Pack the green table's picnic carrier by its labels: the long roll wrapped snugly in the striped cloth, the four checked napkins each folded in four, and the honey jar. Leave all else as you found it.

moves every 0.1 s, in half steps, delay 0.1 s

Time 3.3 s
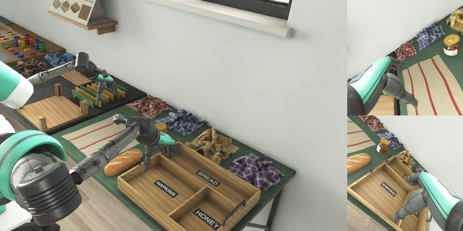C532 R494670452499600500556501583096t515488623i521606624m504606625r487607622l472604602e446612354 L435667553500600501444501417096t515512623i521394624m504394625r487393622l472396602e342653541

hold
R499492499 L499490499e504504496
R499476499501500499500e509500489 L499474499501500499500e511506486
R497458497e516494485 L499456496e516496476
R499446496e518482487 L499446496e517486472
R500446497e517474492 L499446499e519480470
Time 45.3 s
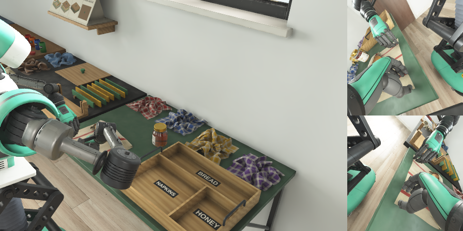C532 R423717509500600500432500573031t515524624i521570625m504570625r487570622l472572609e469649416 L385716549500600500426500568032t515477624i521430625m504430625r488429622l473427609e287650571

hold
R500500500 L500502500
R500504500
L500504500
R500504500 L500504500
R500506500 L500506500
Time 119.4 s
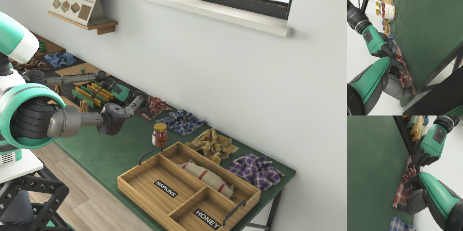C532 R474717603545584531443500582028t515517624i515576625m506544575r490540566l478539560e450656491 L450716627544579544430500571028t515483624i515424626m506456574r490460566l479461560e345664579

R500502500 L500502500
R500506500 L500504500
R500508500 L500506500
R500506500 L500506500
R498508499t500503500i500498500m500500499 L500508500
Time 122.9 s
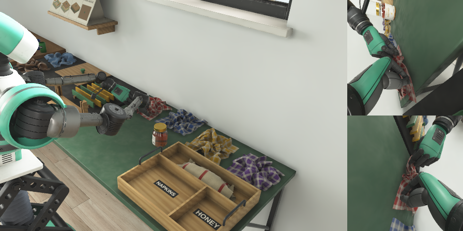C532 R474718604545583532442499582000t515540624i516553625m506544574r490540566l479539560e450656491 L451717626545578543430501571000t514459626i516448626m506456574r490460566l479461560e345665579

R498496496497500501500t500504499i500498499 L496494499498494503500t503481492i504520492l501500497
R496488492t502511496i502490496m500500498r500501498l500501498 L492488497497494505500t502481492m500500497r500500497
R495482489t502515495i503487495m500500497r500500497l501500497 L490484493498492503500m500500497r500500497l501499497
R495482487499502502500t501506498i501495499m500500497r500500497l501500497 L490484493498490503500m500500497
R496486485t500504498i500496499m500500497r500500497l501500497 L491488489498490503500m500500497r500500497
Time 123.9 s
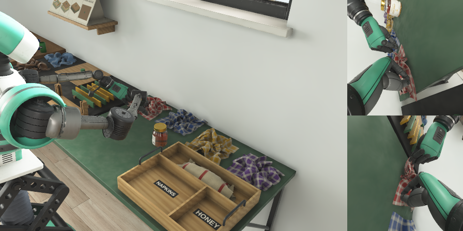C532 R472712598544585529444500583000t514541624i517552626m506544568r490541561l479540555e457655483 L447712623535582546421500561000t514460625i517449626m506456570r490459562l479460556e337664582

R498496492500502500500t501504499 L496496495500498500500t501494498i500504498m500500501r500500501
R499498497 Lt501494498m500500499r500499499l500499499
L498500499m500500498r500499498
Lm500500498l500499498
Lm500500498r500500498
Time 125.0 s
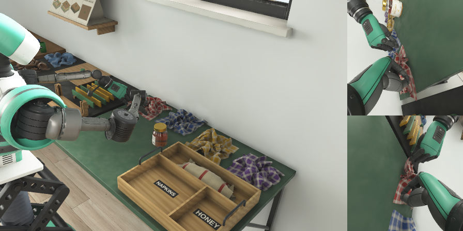C532 R472712596544585529445500584000t515541624i517552626m506544568r490541560l479540555e461656480 L445711622534582546420500560000t514459624i517448626m507456568r490459561l478460555e335665583

Re521524498 Le493524517
Ri500497499e524528497 Le493528517
Re526528498 Le495532518
Re526532498 Le496534519
Re524532500 Le496534519
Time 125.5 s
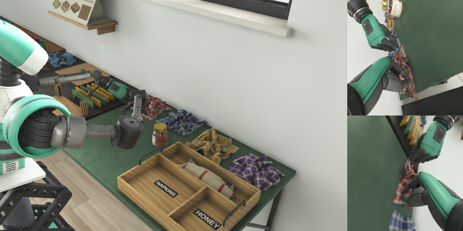C532 R472711596544585529445500584000t515541624i517552626m506544568r490541560l479540555e466663479 L446711622534582546420500560000t514459624i517448626m507456568r490459561l478460555e333672587

Re523532501 Lt501496499i501503499e498534520
Rt501504498e522534503 Le499536519
Re522534503 Le501536520
Re523534506 Le504536519
Re523534506 L501500498e504536519
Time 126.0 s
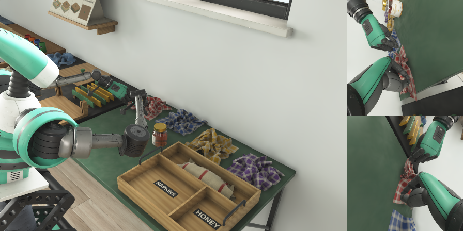C532 R472711596544585529445500584000t515541624i517552626m506544568r490541560l479540555e473672479 L446711622534582546420500560000t514459624i518448626m507456568r490459561l478460555e332682592

R499500502i501498499e518530505 Le505532518
Rt500504499e515526506 Le504526515
R498498499e511520505 L500498500e505520511
R500502497e508516503 L500502500e504516508
Re505510503 Le504512505
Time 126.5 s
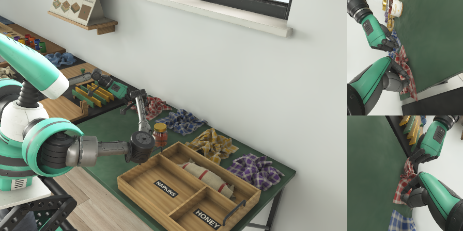C532 R472711596544585529445500584000t515541624i518552625m506544568r490541560l479540555e477680481 L446711622534582546420500560000t514459624i518448626m507456568r490459561l478460555e333690596

Ri500497499
hold
hold
hold
Lt500497499
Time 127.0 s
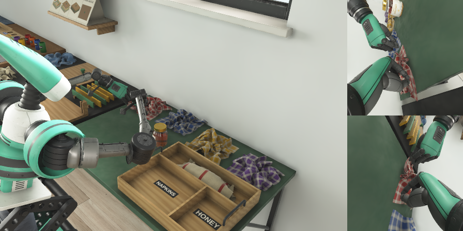C532 R472711596544585529445500584000t514541624i517552625m506544568r490541560l479540555e478681481 L446710622534582546420500560000t514459624i518448626m507456568r490459561l478460555e333691597

hold
Re504486501
R497500500e508464499
Re511450498
R500498500e509446497
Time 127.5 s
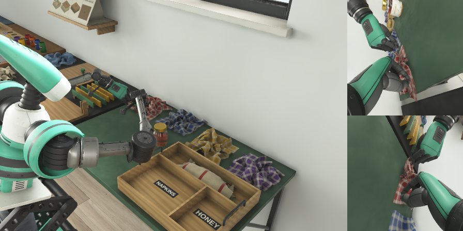C532 R472712596544585529445500583000t514541624i517552625m506544568r490541560l479540555e479677481 L446711622534582546420500560000t514459624i518448626m507456568r490459561l478460555e333691597

Re507446497
Re503444500
Re500454500
hold
hold
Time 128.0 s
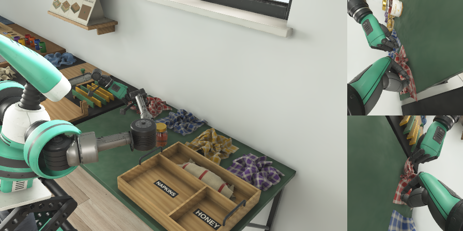C532 R472711596544585529445500584000t514541624i517552625m506544568r490541560l479540555e480663480 L446711622534582546420500560000t514459624i518448626m507456568r490459561l478460555e333691597

hold
hold
hold
Le498490503
Le490472510
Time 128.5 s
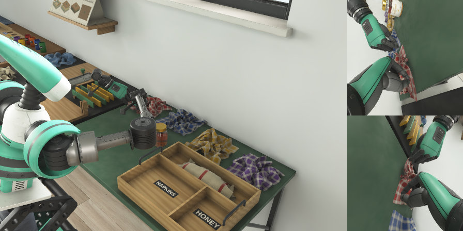C532 R472712596544585529445500584000t514541624i517552625m506544568r490541560l479540555e480663480 L446711622534582546420500560000t514459624i518448626m507456568r490459561l478460555e333691597

Le487456515
Le488452514
Le490454510
Le491454509
L498500499e494456508
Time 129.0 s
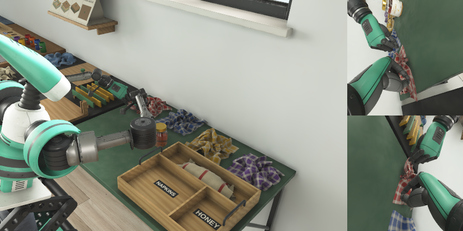C532 R472711596544585529445500584000t514541624i517552625m506544568r490541560l479540555e480663480 L446711622534582546420499560000t514459624i518448626m507456568r490459561l478460555e330681600

Le495458507
Le497460505
hold
hold
hold
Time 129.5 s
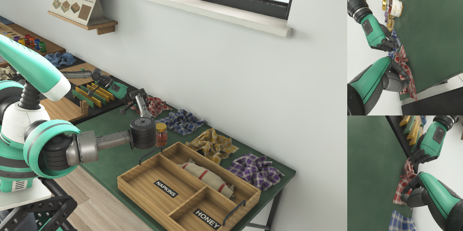C532 R472712596544585529445500584000t514541624i517552625m506544568r490541560l479540555e480663480 L446711622534582546420499560000t514459624i518448626m507456568r490459561l478460555e329671601

hold
R502496501498500503500t500502499i500499500 L500494503496500502500t500499499i500501500
R502490504495500507500t500493500i499508501m500500502r500500502l500500502 L504490505491500506500t500508500i499492501m500500502r500500502l501500501
R504488505495502511500t500482501i498518501m500500505l500500503 L507488507489500509500t500519500i498480501m500500505r500501504l500500502
R504488505494502513500t500479500i498521500m500500506l500500503 L509488509486500510500t500522500i497478500m500500506r500501505e529486503
R504486508491502513500t500484500r500500502 L508486510485500511500t500516500i498484499r500501503l500500502
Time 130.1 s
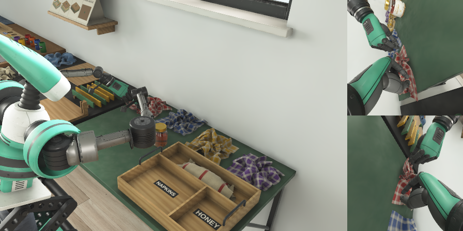C532 R472710597541587527445500584000t514538624i517556626m506544569r490541561l479540556e480663482 L446710623532585543420500560000t514462624i518445626m506456569r490459561l479460555e332671602

R504488508491502513500r500500502l500500502 L506486509485500511500r500500502l500500502
R504488508492502514500 L506488509485500511500t501502500i500499499l501501503
R503492507491502516500i500500499r500500502 L506492509485500511500
R503494507491502516500i500499500l500499501 L508492510485500511500t501499500l500501501
R505496506491502513500t501501501 L506494509482498512500
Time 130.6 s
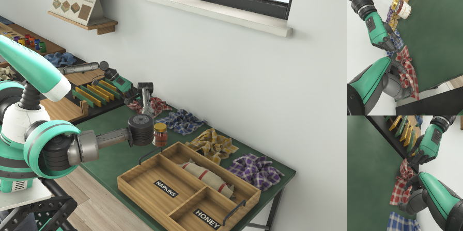C532 R473708598529594518447500585025t514519624i515574626m506544574r490541565l478540559e477663487 L448707625521593529420500560025t515481624i516426625m507456575r490460566l479461560e341668602

R507498507491502513500 L506498509484500513500
R504500508491500516500 L508500510485502511500t500499501i499501500
R506506509491500516500t500501500 L508506510486506510500
R506514509490498515500 L508514510488506511500l501500500
R506520509490498515500 L508520510488506511500
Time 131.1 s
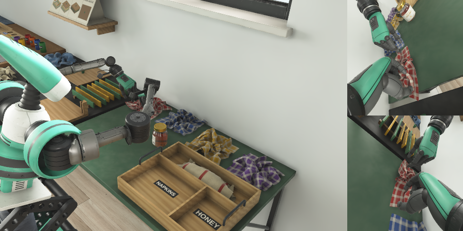C532 R474708600516598510448500585024t515520625i515574626m506544574r490541565l478539560e473665493 L449707627512598515421500561024t515480624i515427625m507456575r490460566l478461560e353668600

R504522508492498514500 L507520507489506509500
R504518505495500511500 L505518503493504507500
R502514501495500507500 L502514501497502505500
L499506502498502503500
hold
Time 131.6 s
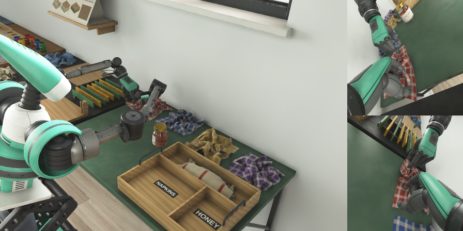C532 R475713602504600503447500585023t515521625i515574626m506544574r490541565l478539560e467668500 L450712628505600506424500565023t515480625i515427625m507456575r490460566l479461560e365668596

hold
hold
R502502501 L500504500500502500500
R502508504499498502500 L501508498501504498500
R502512504 L502512497501506498500
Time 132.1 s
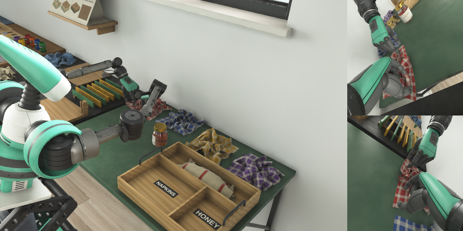C532 R475714602504600503447500585023t515521625i515574626m506544574r490541565l478539560e467668501 L450713629504600505425500566023t515480625i515427625m507456575r490460566l479461560e366668595

R499514504499498502500 L503514500501508498500
R500512503 L503512500500508500500
R500510503 L501510498500506500500
R500506500500498500500
hold
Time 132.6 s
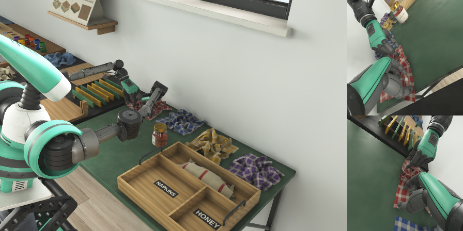C532 R475717603503600502445500584023t515521625i515574626m506544574r490541565l478539560e464669504 L451716628505600505429500570023t515480625i515427625m507456575r490460566l479461560e370669593

L500498500
R500498500
hold
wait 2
R500502500 L500502500
R500504500 L500504500
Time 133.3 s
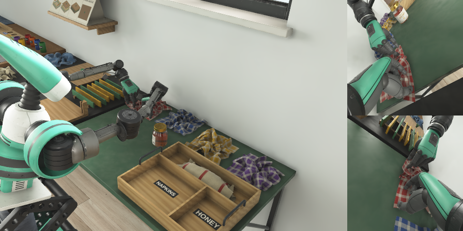C532 R475717603503600502445500583023t515521625i515574626m506544574r490541565l478539560e463669504 L451716628505600505429500570023t515480625i515427625m507456575r490460566l479461560e370669593

R498506499 L500506500
R498504499
R500506500i499499500 L500506500
Ri500499499 L500506500
hold
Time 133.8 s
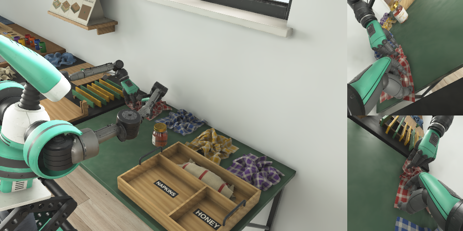C532 R475718603503600502445500583023t514520625i515573626m506544574r490541565l478539560e463669504 L451716628505600505429500570024t515480625i515427625m507456575r490460566l479461560e370669593

Rt501500500i500499499
Lt501499499i501501500
hold
Rt501503500i500499501
Rt501505500i500497501
Lt500497500i500503500m500500499
Rt500505500i500494500 Lt500493500i500507499m500500497r500500498l500500498
Rt500504500i500493500 Lt501491499i501509498r500500497l500500497
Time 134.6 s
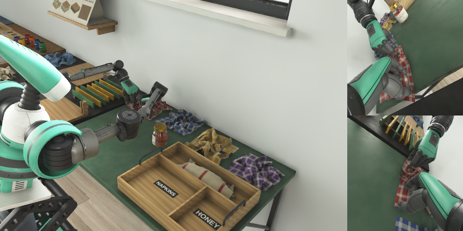C532 R475718603503600502445500583020t515523624i515572626m506544574r490541565l478539560e463669505 L451717628505600505429500570023t515480624i515427625m507456575r490460566l479461560e370670593

Rt500504500i500493499 Li501507499m500500497l501500497
Rt500504500i500492499 Lt500496500i500502500m500500497r500500497l501500497
Rt500504500i501492499 Lt500499500i499499501m500500497r500500497
Rt500504500 Lt500500501i499498501m500500497l500499498
Rt500504500i501496500 Lm500500499r499499499l499499500
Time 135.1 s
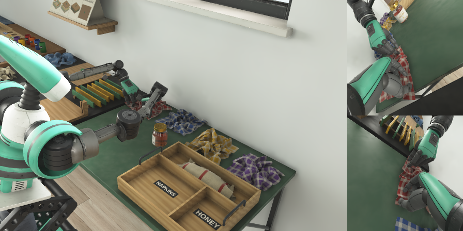C532 R475718603503600502445500583009t515529624i515562625m506544574r490541565l478539560e463670504 L451717628505600505429500570013t515473624i516435624m507456569r491460562l479461556e370670593

Rt500505500i500496500 Lm500500501r499499501
Rt500505500 Lm500500502l500500502
Rt500506500i500496500 Lm500500503r500500502
Rt500506499i500496500 Lr500500502l501501502
Rt500506499i500496500
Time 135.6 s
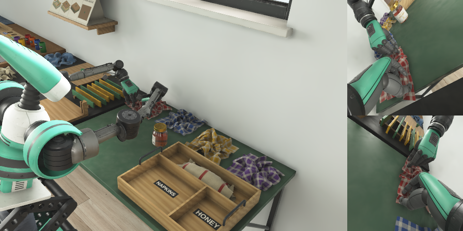C532 R475718603503600502445500583002t515533625i516557625m506544574r490541565l478539560e463669504 L451716628505600505429500570014t515474624i515434625m507457570r490459562l479460556e370669593

Rt501506500i501495500 Lm499500502r500500501
Rt500504500i500495499 Lr500500501l500500501
R501508498t500505500i501495499
Rt500507499i500498499
Rt501506498i501493498
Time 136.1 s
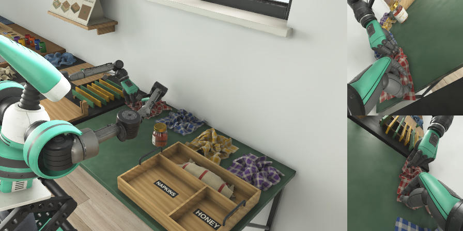C532 R475717603503600503445500583000t515538625i516554626m506544574r490541565l478539560e463670504 L451716628505600505429500570014t515473624i515433625m506457572r490460564l479461558e370669593

R502506501t502513495i503486495m500500497r500500498l501500498
Rt503518493i504479492r500500497
Rt502520493i503479492m500500497l501501497
R500508500i503480492m500500497r500500497 Lr500500501
Rm500500497r500500497l501500497
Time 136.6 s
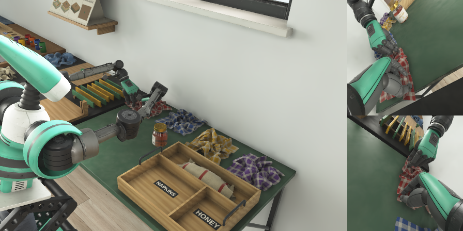C532 R475718603503600502445500583000t514539625i516553626m506544571r490541563l479539558e463669505 L451716628505600505429500570014t515474624i515433625m506457572r490460564l479461558e370669593

R502506501i502479491m500500497l500500498
Rt502520492m500500497r499500497l500500498
Rm500500497l500500498
Rm500500497r500501497l500501498
R502508501m500500497l500501498
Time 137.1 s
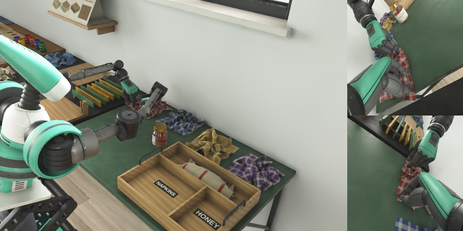C532 R475718603503600502445500583000t514539625i516553626m507544567r490541560l479540555e463669505 L451716628505600505429500570014t515474624i515433625m506457572r490460565l479461558e370669593

Rm500500497r500501498l500501498
R500506503m500501498l500501498
Rr499501499
Rl500501499
Rr500502499
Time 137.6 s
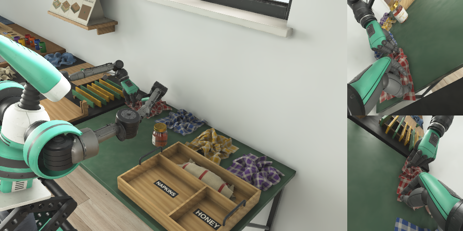C532 R475718603503600502445500583000t514539625i516553626m507545563r490542557l478541551e462669505 L451716628505600505429500570014t515474624i515433625m506457572r490460565l479461558e370669593

R500508500
hold
hold
R502506501
hold
hold
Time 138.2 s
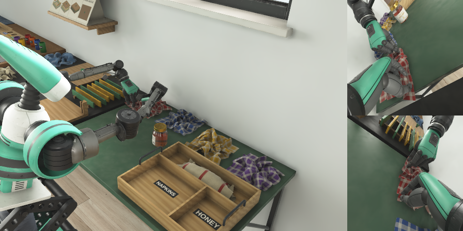C532 R475718603503600502445500583000t514539625i516553626m507545563r490543556l478542551e462669505 L451716628505600505429500570014t515474624i515433625m506457572r490460565l479461558e370669593

hold
R500502500 L501506498
R500498497 L500506497
R500492493 L500506493
R501486488499502502500i504480492 L500506486
R501486484 L499506480496502502500t501499500
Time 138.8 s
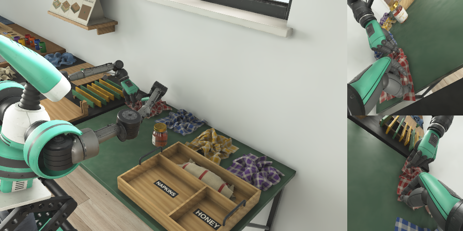C532 R474717603503600502445500583000t514539625i516553626m507545563r490543556l478542551e464669504 L451716628505600506429500570015t514475624i515433625m506457573r490460565l479461558e369670594

R501490481499502502500 L497506481
R502496480 L497506481496500502500
R500498478 L497506483
R500498478499500502500 L496506485496500502500
R503498478 L496506485
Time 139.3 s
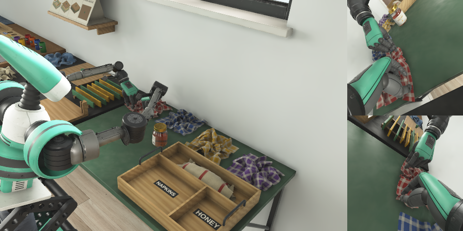C532 R475715598502600501446500584000t514539625i516553626m507545563r490543556l478542551e470669497 L451717623504600504429500571015t513475624i515433625m506457573r490460565l479461558e365671595

R503498478499502502500 L497506483
R503498478499502502500 L497504483497500500500
R500498478 L495504482496500502500
R500498478499500502500 L494504484
R503498478 L496504485
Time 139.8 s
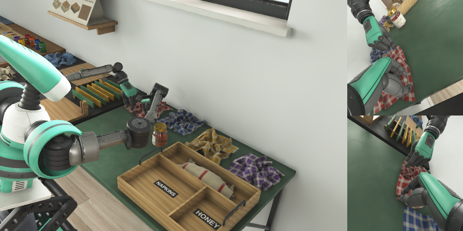C532 R475714592501600501447500585000t514539625i516553626m507545563r490543556l478542551e475670491 L450717619502600502429500571015t513475624i515433625m506457573r490460565l479461558e362672596

R503498478 L496504485
R502498480 L496504485499500502500
R500498478499502502500 L496504485498498503500
R500498478 L496504485
R503498478e512494476 L496504485497500500500
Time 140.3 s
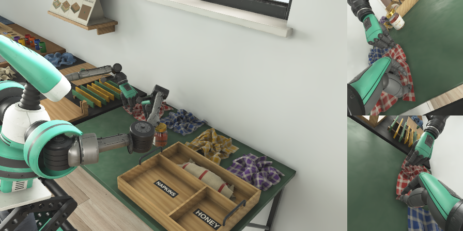C532 R476714586501600500447500585000t514539625i516553626m507545563r490543556l478542551e478671485 L449717616501600502429500571015t514475624i515433625m506457573r490460565l479461558e359672597

R503500478 L494504484
R502498480 L494504484497500500500
R502498480 L496504485
R502498480499500502500 L496504485
R503500482 L496504488499500502500
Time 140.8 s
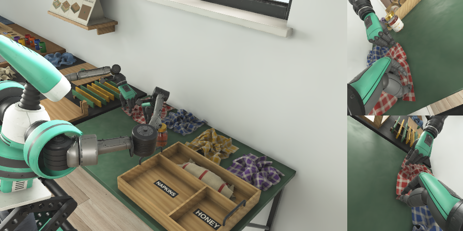C532 R476713580500600500448500585000t514539625i516553626m507545563r490543556l478542551e481670479 L448717612501600501429500570015t514475624i515433625m506457573r490460565l479461558e357673598

R501500488 L497504491
R500500493 L499504494
hold
hold
L498504499
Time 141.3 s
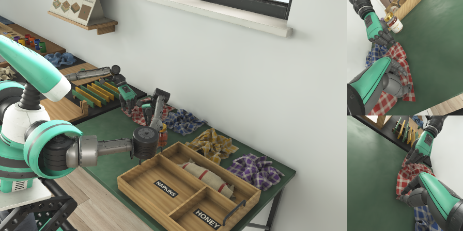C532 R477713578500600499448500585000t514539625i516553626m507545563r490543556l478542551e482670476 L448717610500600500429500571015t514475624i515433625m506457573r490460565l479461558e356673599

Lm500500501
L498502499t501500500i500499500l500500501
L498498499t501503500i500496500
L498492499497502500500t501504500i500495500m500499501r500500501
L498486499
L497484498500502500500m500500501e499486502
L496484499500504500500
L495488504500508500500
